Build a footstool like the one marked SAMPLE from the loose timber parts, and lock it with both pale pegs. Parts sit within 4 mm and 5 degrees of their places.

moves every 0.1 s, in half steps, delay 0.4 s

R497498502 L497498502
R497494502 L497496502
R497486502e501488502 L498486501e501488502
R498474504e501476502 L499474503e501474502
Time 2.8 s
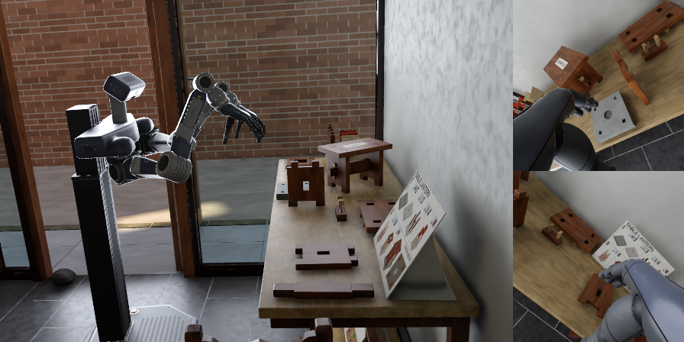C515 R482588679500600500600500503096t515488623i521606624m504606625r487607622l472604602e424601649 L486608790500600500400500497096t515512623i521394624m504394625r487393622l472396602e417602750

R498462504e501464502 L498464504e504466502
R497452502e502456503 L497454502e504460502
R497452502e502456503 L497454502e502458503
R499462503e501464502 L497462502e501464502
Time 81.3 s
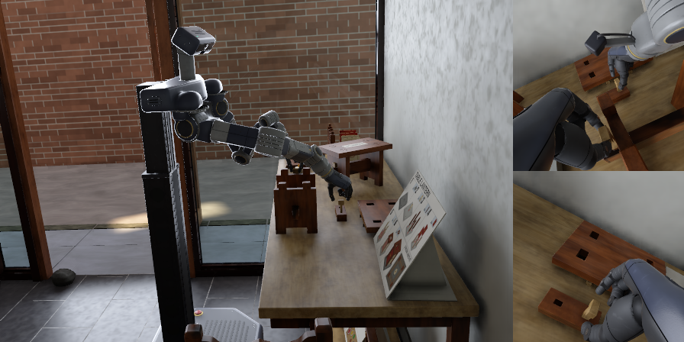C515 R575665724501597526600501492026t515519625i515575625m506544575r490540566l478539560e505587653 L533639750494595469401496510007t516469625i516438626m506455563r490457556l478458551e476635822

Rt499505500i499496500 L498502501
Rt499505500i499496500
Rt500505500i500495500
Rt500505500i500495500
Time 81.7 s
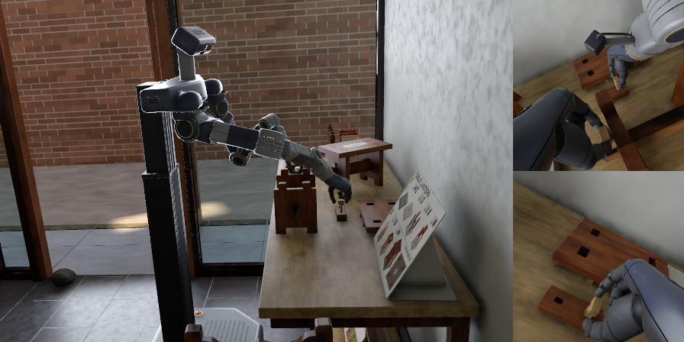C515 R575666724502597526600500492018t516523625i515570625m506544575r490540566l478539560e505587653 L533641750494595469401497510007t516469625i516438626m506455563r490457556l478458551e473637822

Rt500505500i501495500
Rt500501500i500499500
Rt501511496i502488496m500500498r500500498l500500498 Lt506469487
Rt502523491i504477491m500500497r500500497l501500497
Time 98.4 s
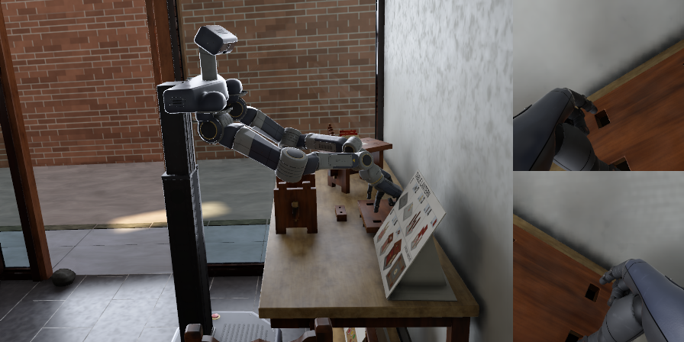C515 R616667688501599514600500492059t515496625i515597626m506544574r490540566l478539559e521604643 L620668736499599486400500508059t515504625i515403626m506456574r490460566l478461560e530617794

hold
hold
R497496502
hold
R498496501 L497498499
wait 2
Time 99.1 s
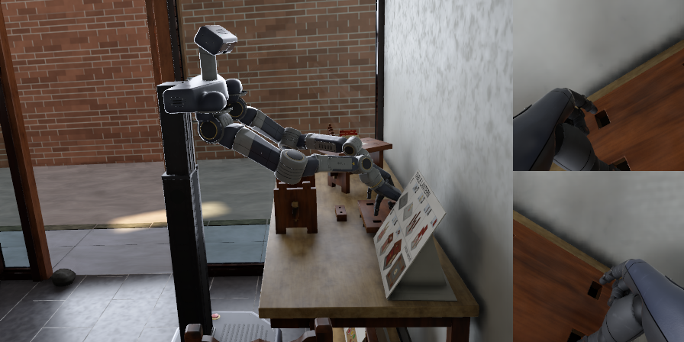C515 R616668688501599514600500492059t515496625i515597626m506544574r490540566l478539559e521605644 L620668736499599486400500508059t515504625i515403626m506456574r490460566l478461560e530617794

hold
R496518500t500504500i500496500e501500513 L496516500t500496500i500504500e497494490
R493538500 L494536501
R493540500t500504500 L496540500t500496500i500504500
R496532500t500504500i500497500 L496534500t500497500i500504500
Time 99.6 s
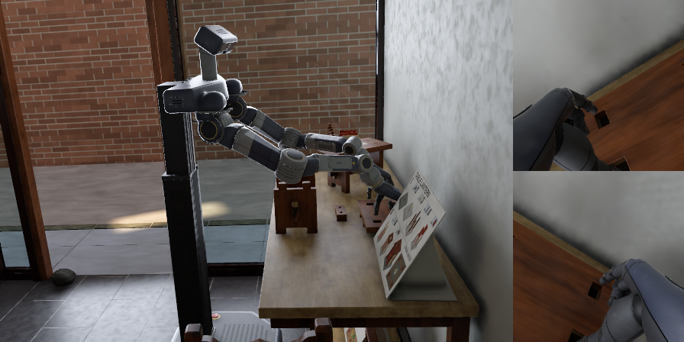C515 R616668689501599514600500492059t515496625i515597626m506544574r490540566l478539559e521605644 L620668736499599486400500508059t515504625i515403626m506456574r490460566l478461560e531617794

R498516501t500504500 L497516499t500497500i500504500
Rt500504500i500497500 Lt500497500i500504500
Rt500504500i500497500 Lt500497500i500504500
Rt500504500 Lt500497500i500504500
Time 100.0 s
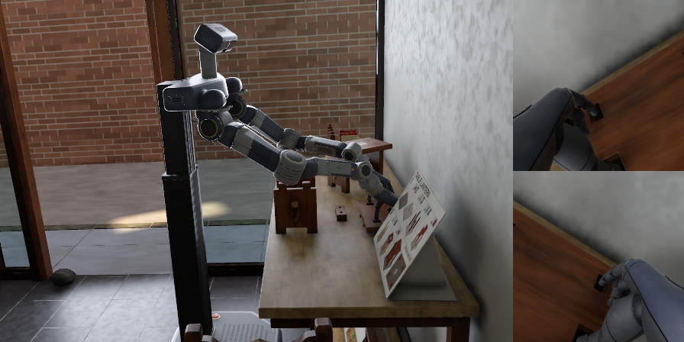C515 R615676688501599514600500492052t515501625i515593626m506544574r490540566l478539559e520607647 L619676736499599486400500508051t516499625i515409626m506456574r490460566l478461560e529618792

Rt500504500i500497500 Lt500497500i500504500
Rt500503500i500497500 L498498501t500497500i500504500
Rt500503500i500497500 Lt500497500i500504500
Rt500503500i500497500 Lt500497500i500499500
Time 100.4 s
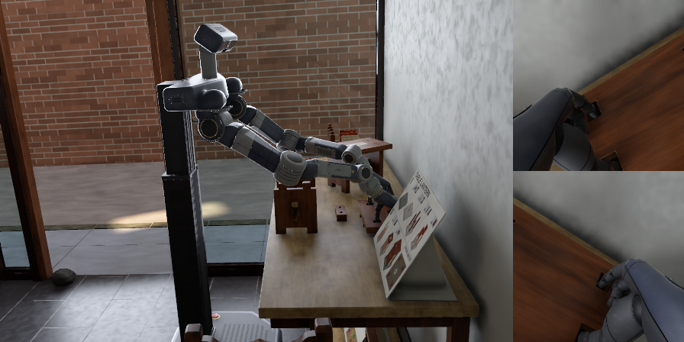C515 R615677689501599514600500492045t515506625i515589626m506544574r490540566l478539559e520607647 L619677736499599486400500508045t516495625i515414626m506456574r490460566l478461560e529618791

Rt500503500i500497500 Lt500497500
Rt500503500i500497500 Lt500497500i500499500
Rt500503500i500496500 Lt500497500
Rt500498500i500501500 Lt500497500
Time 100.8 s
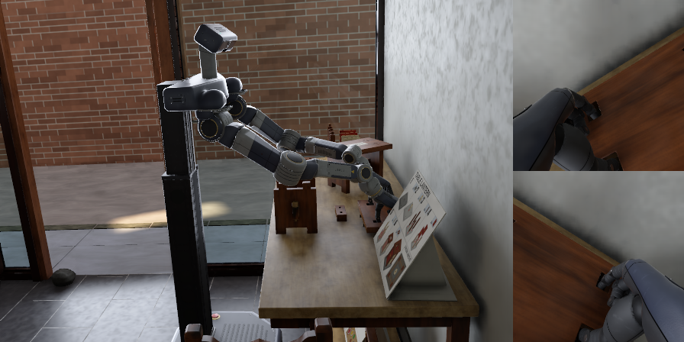C515 R615677688501599514600500492038t515511625i515584626m506544574r490540566l478539559e520607647 L619677736499599486400500508040t516491625i515416626m506456574r490460566l478461560e529618791

Rt501515498i501485498m500500499r500500499l501500499 Lt500497500
Rt503533493i503467493m500500497r500500497l501500497 Li500503500
Rt504545485i505455485 Lt501482497i502519498m500500498r500499498l501500498
Rm500500497r500500497l501500497 Lt502465491i503535492m500500497r500500497
R496494500t504547483i505454483m500500497r500500497 L497494499t504455485i505544485m500500497r500500497l501500497
R497474499m500500497l500500498 L497474499i505544486m500500497r500500497
R496448500t504545484i505452483m500500497r500500497l500500498 L494450501t505454483i507547483m500500497r500500497l501499498
R483422503 L485422502m500500497r500500497l501499498
